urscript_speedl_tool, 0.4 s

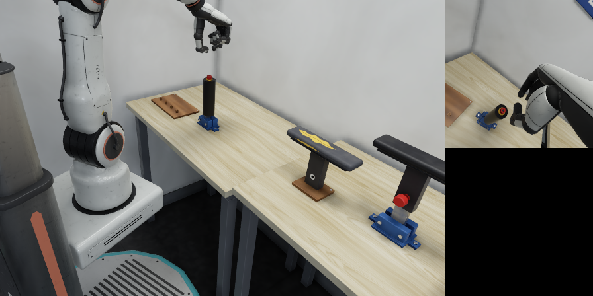R -27 376 1261, 3 100 3, 75 -4 66, 7, tips 24 47 154, 25 87 157, 9 62 105, -14 57 94, -31 55 84. Base. Camera 1424, 2 53 85, 100 -4 0

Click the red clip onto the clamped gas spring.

halt
